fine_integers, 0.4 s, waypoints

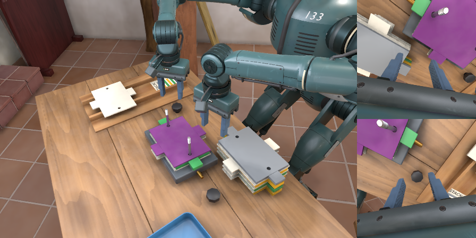R 498 -100 100, 1 -1 -100, 67 -74 1, 48. L 468 97 100, 2 0 -100, 32 -95 1, 55. Base. Camera 800 568 671, -32 -66 -68, -87 48 -7
49754,-9951,9981,29201,11221,95,4767,46824,9652,10038,30995,5022,390,5469,0,0,0

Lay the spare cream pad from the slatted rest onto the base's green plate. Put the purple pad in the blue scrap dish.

54881,-21689,10052,31102,3746,48,4767,48286,4373,8524,31412,-148,560,5469,0,0,0
